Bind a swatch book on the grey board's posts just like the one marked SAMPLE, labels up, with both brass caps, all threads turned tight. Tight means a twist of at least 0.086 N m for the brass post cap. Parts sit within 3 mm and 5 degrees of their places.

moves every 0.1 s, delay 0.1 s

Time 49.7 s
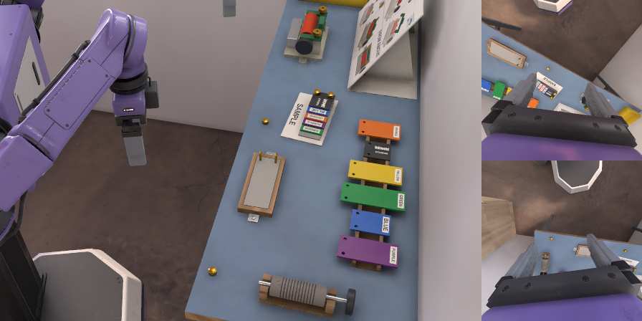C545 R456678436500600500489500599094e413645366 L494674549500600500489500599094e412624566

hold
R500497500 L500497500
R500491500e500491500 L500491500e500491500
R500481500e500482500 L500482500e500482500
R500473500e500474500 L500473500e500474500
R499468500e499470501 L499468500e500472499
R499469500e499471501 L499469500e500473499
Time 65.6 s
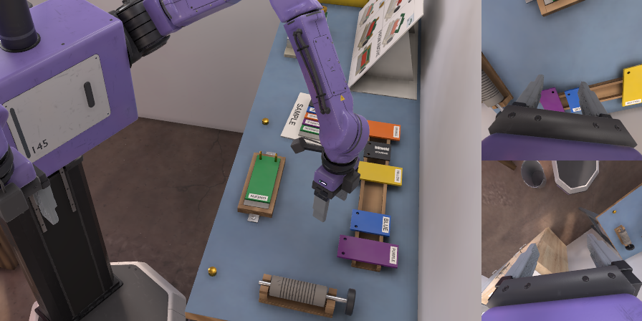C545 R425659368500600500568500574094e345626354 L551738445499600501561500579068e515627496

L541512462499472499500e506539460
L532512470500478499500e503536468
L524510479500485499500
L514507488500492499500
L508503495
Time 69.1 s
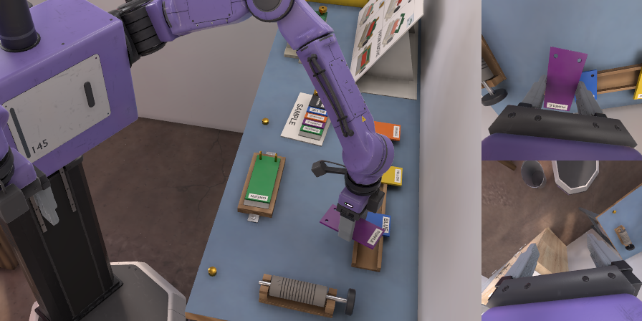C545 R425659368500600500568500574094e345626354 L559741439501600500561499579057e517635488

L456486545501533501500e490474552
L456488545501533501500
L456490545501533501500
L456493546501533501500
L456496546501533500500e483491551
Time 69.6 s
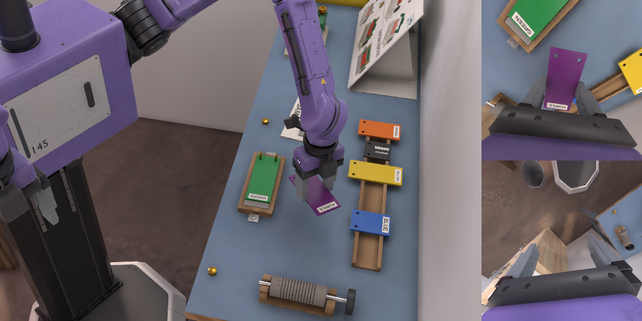C545 R425659368500600500568500574094e345626354 L540735458501600499592500540057e512623511

L456502546501533500500e483496548
L457508544501532500500e483500543
L460515540501530501500e486499529
L466518534501526501500e489494511
L475517526501519500500e494490497
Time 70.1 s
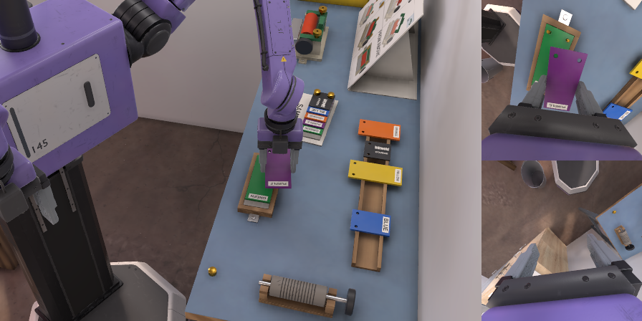C545 R425659368500600500568500574094e345626354 L521737477500600499600500493057e505621531

L484513518501512500500e497491492
L492507509
L496503504
hold
hold
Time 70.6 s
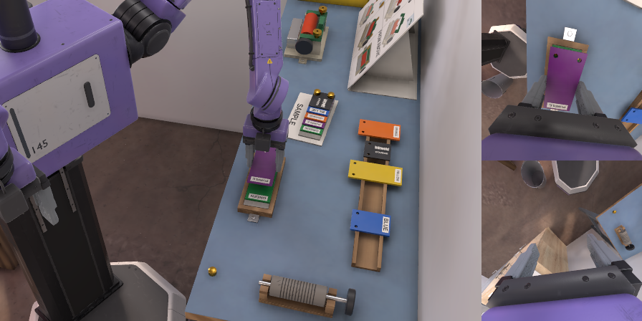C545 R425659368500600500568500574094e345626354 L515742483500600500598500478057e503618530

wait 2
L500502500
L500504500
L500507500e505501492
L500507499e505500490
L500507499e505500489
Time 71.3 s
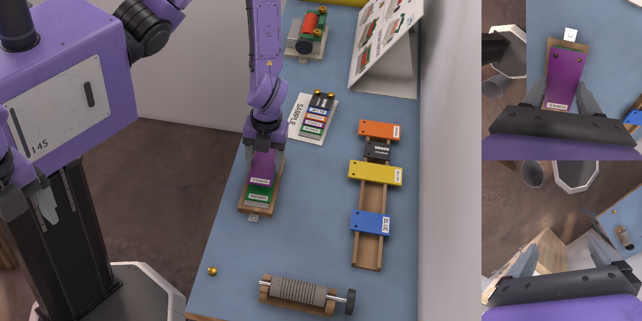C545 R425659368500600500568500574094e345626354 L515743483500600500598500479057e504619529

L500506499e504501491
L499507500e504501492
L500507500e504502492
L500507500e504502493
L500506500
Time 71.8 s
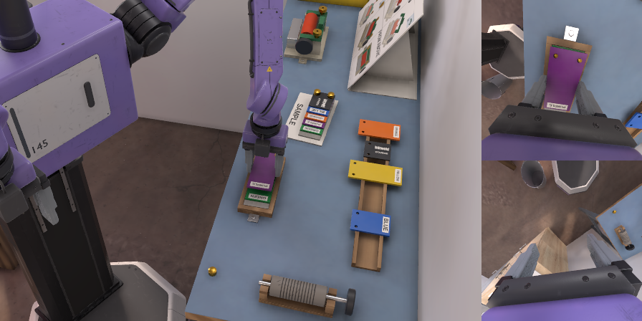C545 R425659368500600500568500574094e345626354 L515746483500600500598500479057e506619525

L500507500
L500507500
L500506500
hold
hold
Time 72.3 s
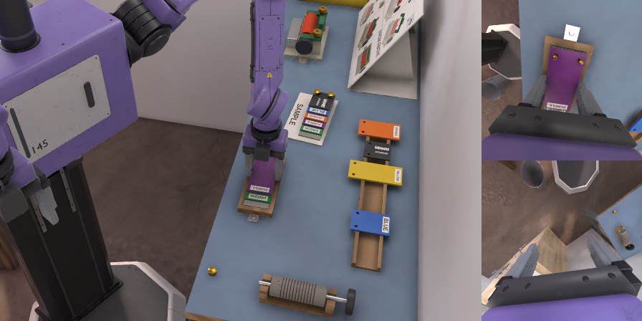C545 R425659368500600500568500574094e345626354 L515749483500600500598500479057e508621523

hold
L500500500500501500511
hold
hold
hold
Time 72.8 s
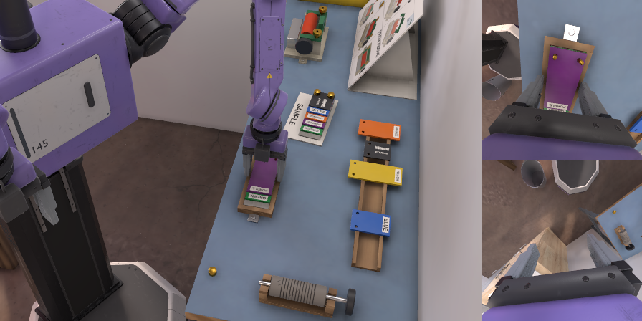C545 R425659368500600500568500574094e345626354 L515750483500600500597500478068e508621522

L500497500500499500500
L500490500
L501482501500496500500
L504476503500490500500
L512475508500482500500
L526476515500474500500e481481504
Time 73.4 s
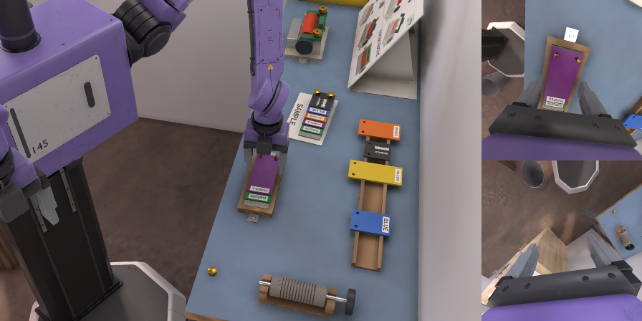C545 R425659368500600500568500574094e345626354 L516743483500600500599500485068e505617524

L541479523500468500500e485482497
L553484528500465500500e492487491
L559490530500465500500e500497492
L561495531500466500500
L561499531500466500500
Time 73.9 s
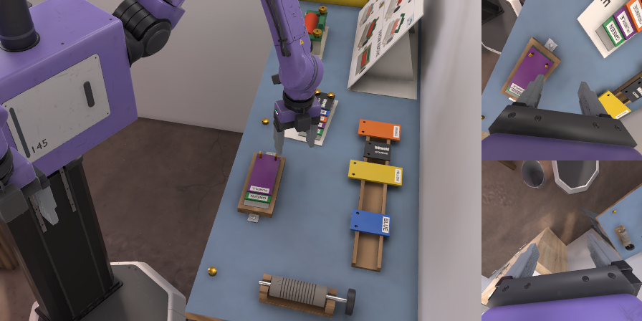C545 R425659368500600500568500574094e345626354 L536736494500600500594500533068e499611524

L561502531500467500500
L561505532500467500500
L561506532500468500500
L560507532501468499500
L560509531501468499500e523536500
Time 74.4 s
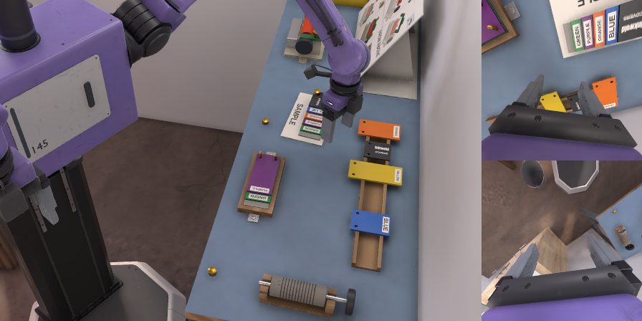C545 R425659368501600500568500574094e345626354 L563737508499600500567501575068e507620526

L559510530501469499500
L556512529500471499500
L548512526500475499500
L536511519500482499500
L523508512500489499500
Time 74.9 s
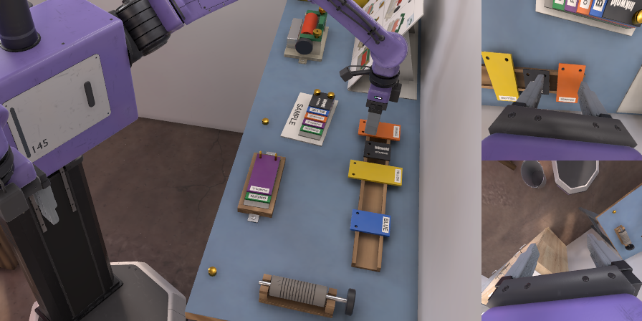C545 R425659368500600500568500574094e345626354 L587742520499600500529500596068e517638524

hold
L504502502
hold
L500500500
hold
L500502500
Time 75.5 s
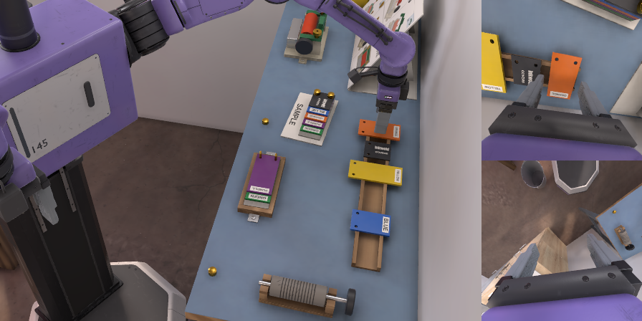C545 R425659368500600500568500574094e345626354 L591743523500600500522500597068e519645523

L501507501
L501512501
L501515501
L501515500
L500513500
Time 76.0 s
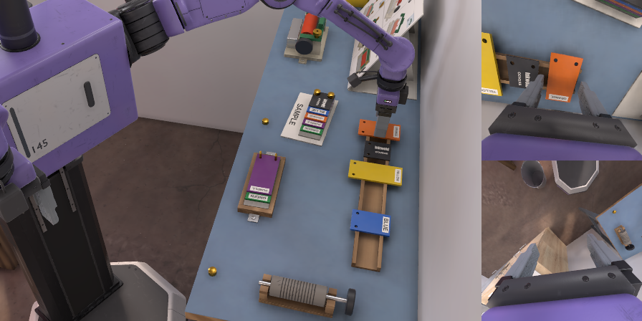C545 R425659368500600500568500574094e345626354 L591747523500600500523500597068e520647522

L500510500
hold
hold
hold
L500500500500500500482
hold
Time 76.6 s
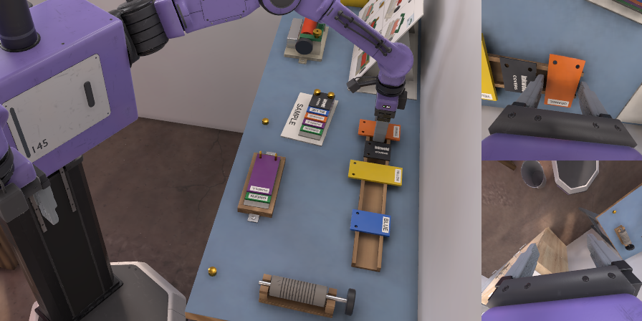C545 R425659368500600500568500574094e345626354 L591751523500600500523500597068e521650522

hold
hold
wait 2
L500494500500501500490
L499487499500504500500
L494481496500511500500
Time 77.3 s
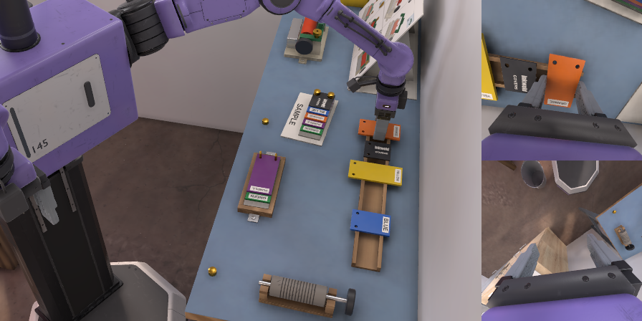C545 R425659368500600500568500574094e345626354 L591750523500600500523500597057e520650522

L485479492501519500500
L471477485501526500500
L457477478500531500500
L447478473500533501500
L442481471500533501500e474457511
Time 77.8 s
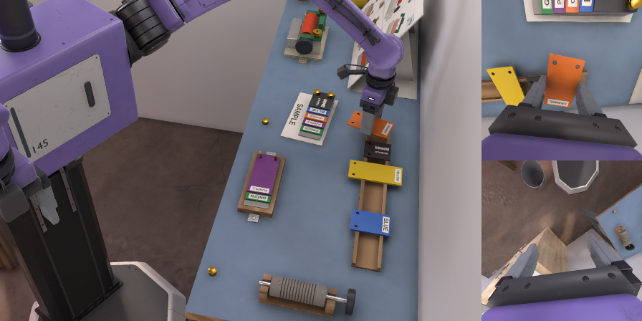C545 R425659368500600500568500574094e345626354 L581741517501600500554499584057e516636526

L441484471501532501500e475461507
L440487470500532501500e476465503
L439490470500532502500e478465492
L438493470500532502500e479466482
L438496471501531501500e481469477
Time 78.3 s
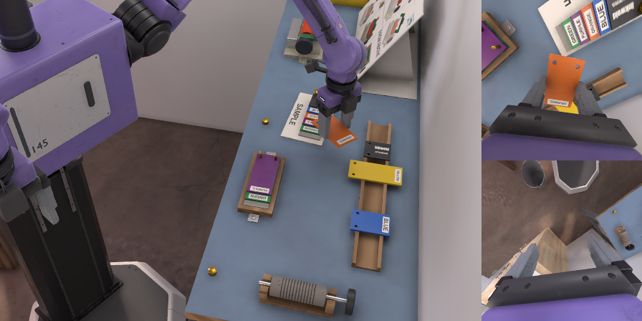C545 R425659368500600500568500574094e345626354 L555734504501600500587499549057e505618528

L438499471501531501500e483475480
L438504471500531501500
L439509472500532501500
L444515475500531501500
L451519478500528501500
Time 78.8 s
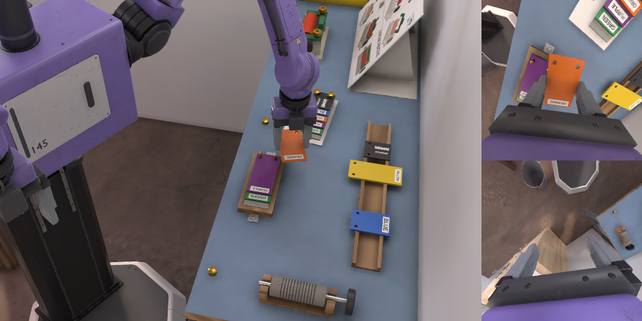C545 R425659368500600500568500574094e345626354 L529735491501600501600499504057e498607519

L464518483499521501500
L476514488499513501500
L487508494499506500500
hold
hold
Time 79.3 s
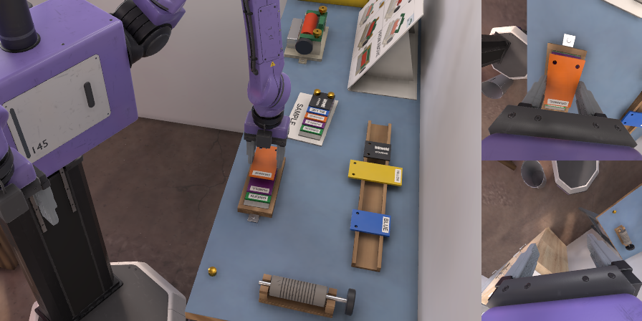C545 R425659368500600500568500574094e345626354 L516742485500600500598500479057e499607507

hold
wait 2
L501502500
L501505500
L501507500
L500507500
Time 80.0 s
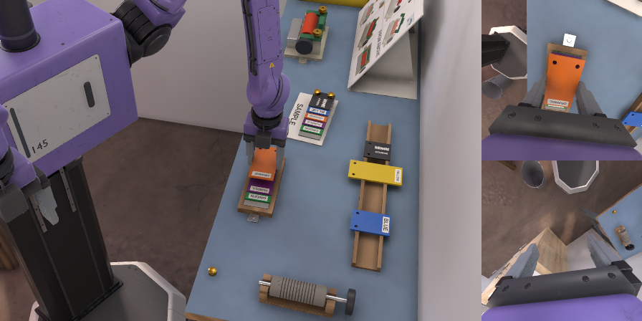C545 R425659368500600500568500574094e345626354 L516742485500600500598500479057e500607505

L500506499500501500500
L500507500
L500507500
L500507500
L500507500
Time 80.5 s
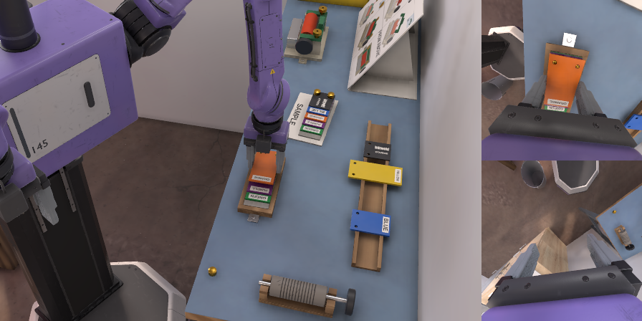C545 R425659368500600500568500574094e345626354 L516746485500600500598500478057e502609502

L500507500
L500505500
hold
hold
L500501500500499500511
